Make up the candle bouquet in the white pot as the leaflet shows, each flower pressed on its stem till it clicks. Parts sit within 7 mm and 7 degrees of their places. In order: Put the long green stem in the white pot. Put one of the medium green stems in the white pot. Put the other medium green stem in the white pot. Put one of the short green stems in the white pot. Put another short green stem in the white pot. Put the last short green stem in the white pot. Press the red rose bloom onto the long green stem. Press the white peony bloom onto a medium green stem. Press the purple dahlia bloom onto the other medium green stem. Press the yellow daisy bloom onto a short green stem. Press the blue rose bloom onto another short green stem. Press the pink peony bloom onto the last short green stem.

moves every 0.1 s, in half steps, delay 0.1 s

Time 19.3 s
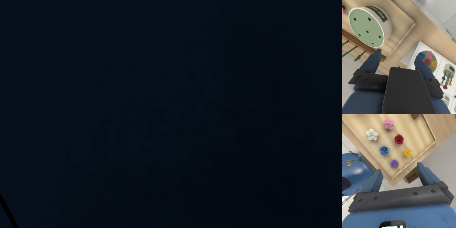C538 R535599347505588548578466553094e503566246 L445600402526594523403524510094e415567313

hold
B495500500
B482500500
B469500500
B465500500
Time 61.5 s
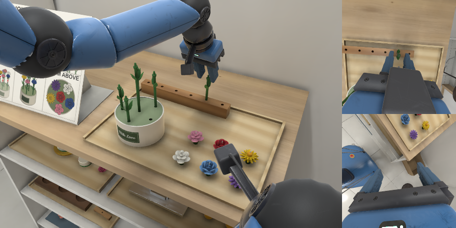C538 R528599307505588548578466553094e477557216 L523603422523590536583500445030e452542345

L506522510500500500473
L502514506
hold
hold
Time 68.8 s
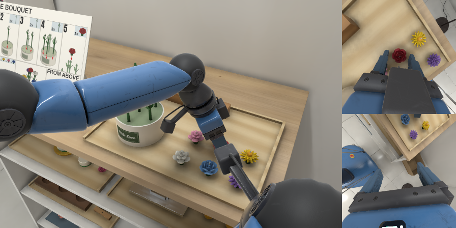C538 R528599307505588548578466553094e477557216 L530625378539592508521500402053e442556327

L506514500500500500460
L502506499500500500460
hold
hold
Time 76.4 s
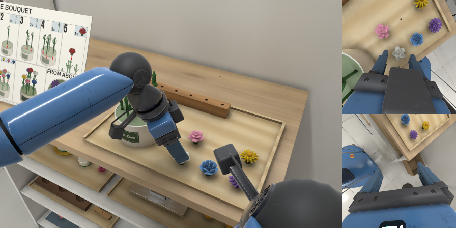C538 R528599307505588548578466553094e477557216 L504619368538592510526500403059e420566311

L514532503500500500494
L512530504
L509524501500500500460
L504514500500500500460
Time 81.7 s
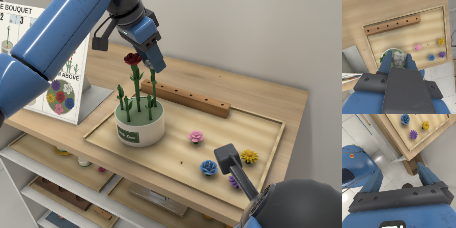C538 R528599307505588548578466553094e477557216 L489583402531592525562500421039e428561329

L500500500498500501500
L500504500
L500512500
L499514498500500500511
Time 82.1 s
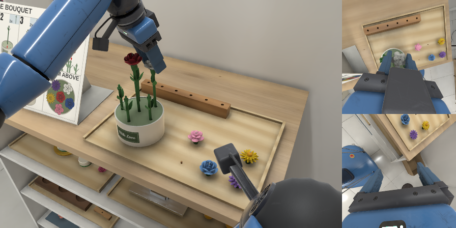C538 R528599307505588548578466553094e477557216 L489583403531592524562500421039e428560329

hold
hold
hold
hold
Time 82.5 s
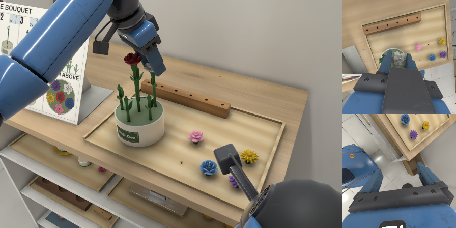C538 R528599307505588548578466553094e477557216 L489585402531592524562500421045e427561328

hold
hold
hold
hold
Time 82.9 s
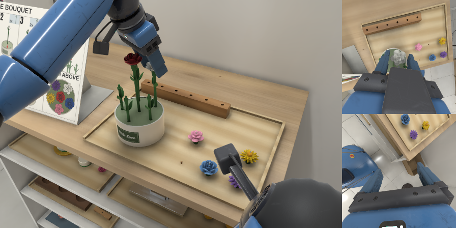C538 R528599307505588548578466553094e477557216 L489585402531592524562500421050e427561328

hold
L495484498
L493468492
L503454480500502500500
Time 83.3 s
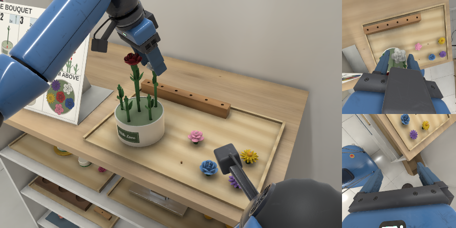C538 R528599307505588548578466553094e477557216 L488582402531592524562500421050e427561328

L517448467500506500504
L542470455500510500500
L565500446500512500506
L570528444500512500500
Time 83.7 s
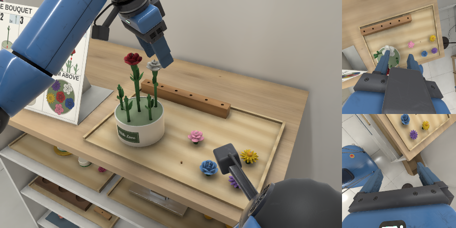C538 R528599307505588548578466553094e477557216 L494575394532592523557500418053e430560328

L567546445500510500500
L559556448500508500500
L555558448500508500500
L553560444499506498500
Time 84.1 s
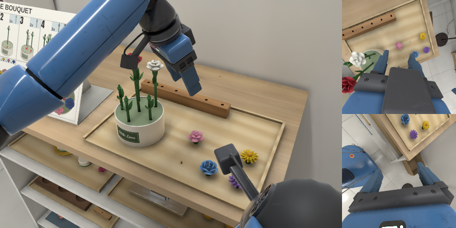C538 R529599307505588548578466553094e477557216 L509585382533592520551501414056e432561323

L551560443499504498503
L548562442500506500500
L548562442
L548560442499504498500
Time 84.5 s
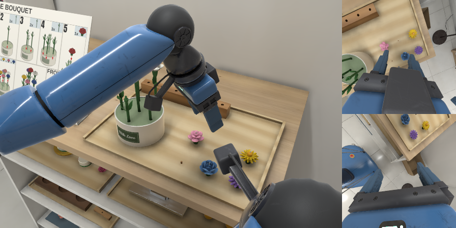C538 R528599307505588548578466553094e477557216 L520599369534592519548501412058e434562318

L546560443499504498500
L542556444
L538552448500502500500
L529540460
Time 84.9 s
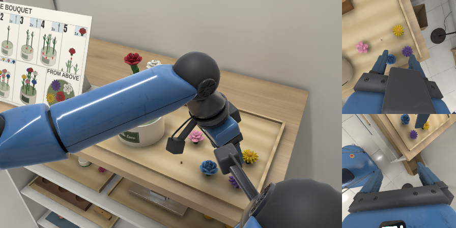C538 R528599307505588548578466553094e477557216 L530612356534592518546500411059e436561314

L521528472499502498500
L511512485
hold
hold
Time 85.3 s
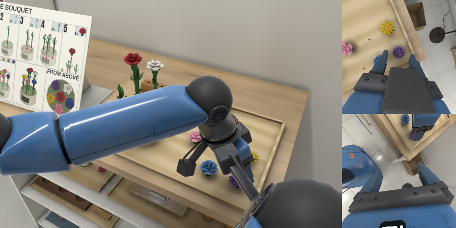C538 R528599307505588548578466553094e477557216 L534618351535592518545500411059e439561313

hold
L503510503
L509522505500500500496
L511530506
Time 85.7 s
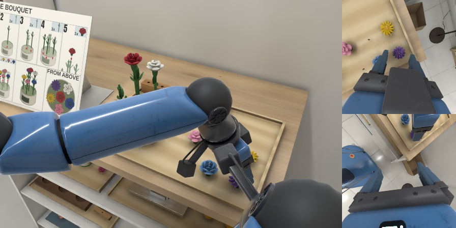C538 R528599307505588548578466553094e477557216 L535619351535592517545500411059e439561313

L514532507500500500494
L511530506
L509522505
L505514502500500500460
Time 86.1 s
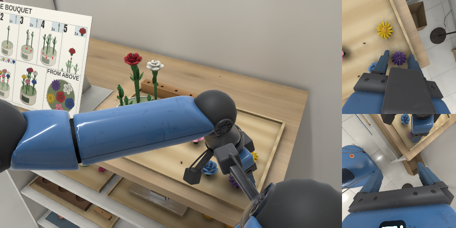C538 R528599307505588548578466553094e477557216 L537626353535592517545500411053e443559315

L503506501500500500460
L500500500500500500460
L500500500500500500490
L500500500500500500490
L500500500500500500490
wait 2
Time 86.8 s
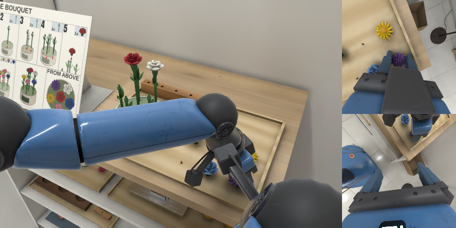C538 R528599307505588548578466553094e477557216 L538627353535592517545500411040e444558315

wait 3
L500484500
L500464504
L490446517500492500500
L478436532500480500500
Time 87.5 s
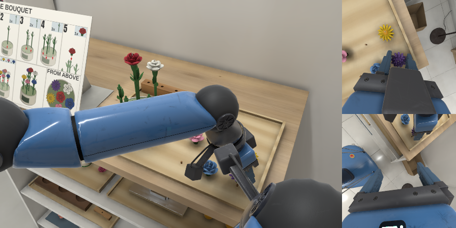C538 R528599307505588548578466553094e477557216 L538622354535592518546500411040e443559315

L471440546500472500500
L465448557501468502500
L464450562501466502500
L462450562500466500500
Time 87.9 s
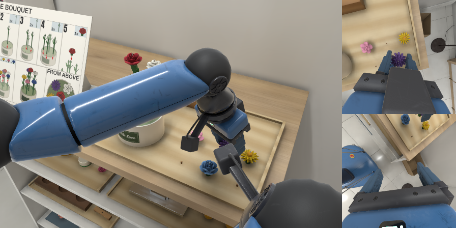C538 R528599307505588548578466553094e477557216 L530609365530592525564500423040e441559316

L460450561500466500500
L459448559500464500500
L457446560501464502500
L455444559501466502500
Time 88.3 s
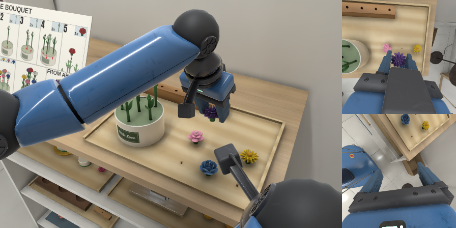C538 R528599307505588548578466553094e477557216 L522597379522592532582500443040e440559320

L453442560500466500500
L449442561500466500500
L447440562501466502500
L446440560501466502500
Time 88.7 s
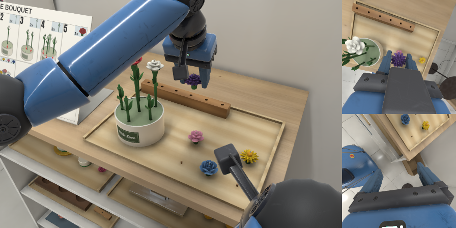C538 R528599307505588548578466553094e476557216 L510584392513592537594500467040e442557325

L443450557500464500500
L442462553500464500500
L439476548501466502500
L437492542501466502500
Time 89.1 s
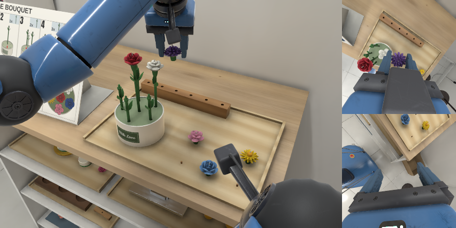C538 R528599307505588548578466553094e476557216 L498574405503592539600500493040e443554332

L438512533500468500500
L439524526500470500500
L453528517501478502500
L469524508501486502500
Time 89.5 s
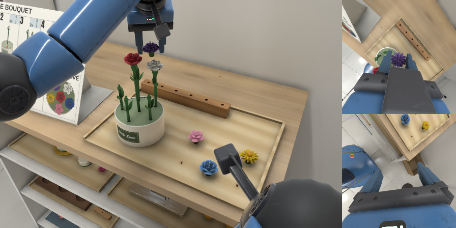C538 R528599307505588548578466553094e477557216 L484578412493592538599500517040e439554335

L484512502500492500500
L496504500
L500500500
hold
L497500499
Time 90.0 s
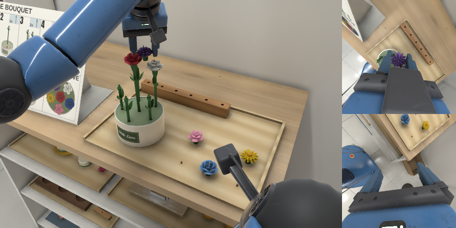C538 R528599307505588548578466553094e477557216 L481580413491592538598500522040e437555335

L490502496
L481504495499500503500
L476504494497500503500
L478504494
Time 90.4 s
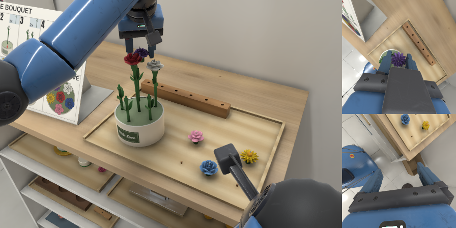C538 R528599307505588548578466553094e477557216 L478581412490592537598502522040e436556334

L485508495
L495510498
L500512500
L500516500
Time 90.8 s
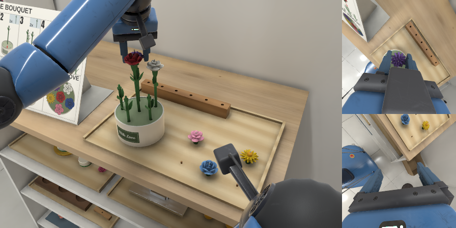C538 R528599307505588548578466553094e477557216 L476583411490593536598502522040e434557333

L500522500
L500526500
L499524498
L499526498
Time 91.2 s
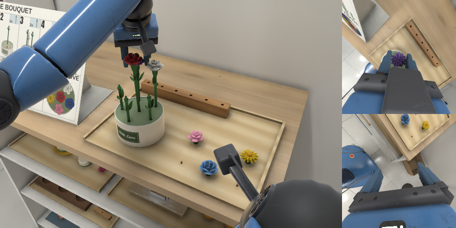C538 R528599306505588548578466553094e477557216 L476585411490592537598502522040e433558332

hold
L498524501
L498512501
L498500501
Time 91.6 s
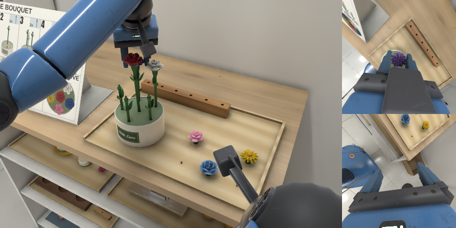C538 R528599306505587548578466553094e476557216 L476585411490592538598502522040e433558332

L498490494499500498500
L497484488503500497500
L497486488503500497500
hold
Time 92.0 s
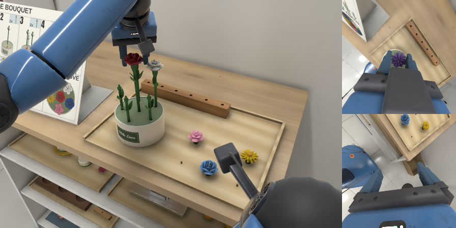C538 R528599307505588548578466553094e477557216 L475584410491592538598501522040e433559331

hold
hold
L501500502
hold
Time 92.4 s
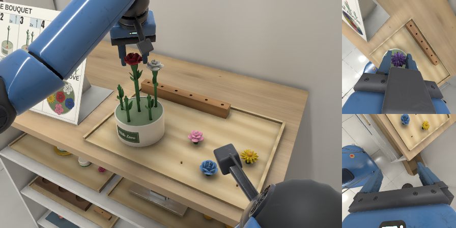C538 R528599307505588548578466553094e477557216 L475583409491592538598500522040e432559330

L501498502
hold
hold
hold
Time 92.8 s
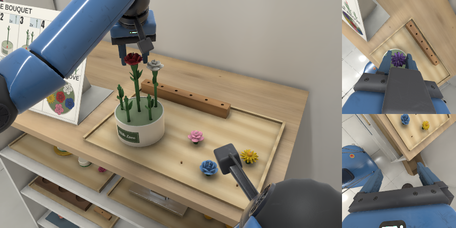C538 R528599307505588548578466553094e477557216 L475583409491592538598501522040e433558331

hold
L501510502
L501516502502500499511
L500512500
hold
